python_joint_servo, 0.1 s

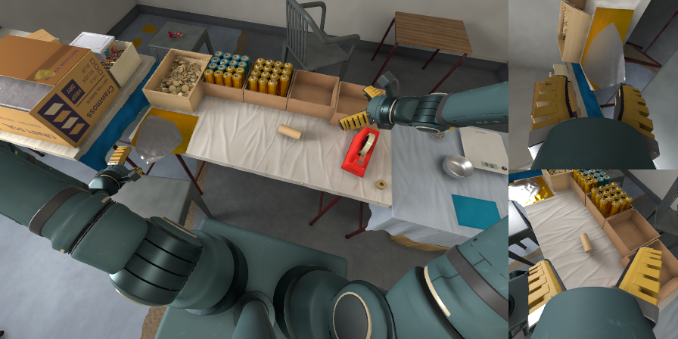R joints 2 28 -10 116 76 37 30, 576 -134 284, 45 69 -57, 89 -41 22, 87. L joints 77 38 -2 128 113 65 -88, 310 530 107, 90 14 -41, -38 -21 -90, 64. Torso joints 115. Camera 71 17 743, 45 13 -88, 28 -96 0
right.servo_j([0.029, 0.480, -0.168, 2.016, 1.323, 0.647, 0.520])
right.gripper.move(0.087)
left.servo_j([1.344, 0.658, -0.029, 2.238, 1.976, 1.133, -1.538])
left.gripper.move(0.064)
torso.move(0.115)

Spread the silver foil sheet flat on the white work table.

left.servo_j([1.332, 0.818, -0.035, 2.141, 2.032, 1.198, -1.724])
left.gripper.move(0.062)
